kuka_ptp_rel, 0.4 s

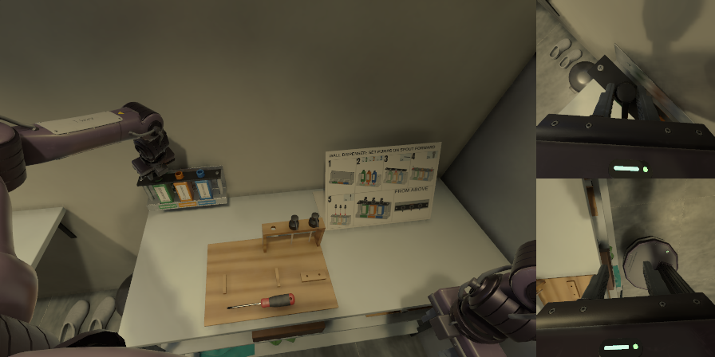R joints 94 72 -114 131 -75 -15 35, 325 -279 230, 2 -4 -100, -92 -38 -1, 50. L joints 90 56 -115 68 -60 -18 -14, 574 538 224, 21 42 -88, 89 -45 0, 31. Torso joints 918. Base. Head 16 47. Camera 132 20 809, 65 19 -73, 28 -96 0

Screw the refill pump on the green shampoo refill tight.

R: PTP_REL {A1 -0.05, A2 -0.15, A3 0.01, A4 -0.42, A5 0.10, A6 0.17, A7 -0.26}
L: PTP_REL {A1 3.29, A2 13.41, A3 -5.05, A4 6.35, A5 20.59, A6 16.58, A7 -53.34}
L: GRIP(27.2)
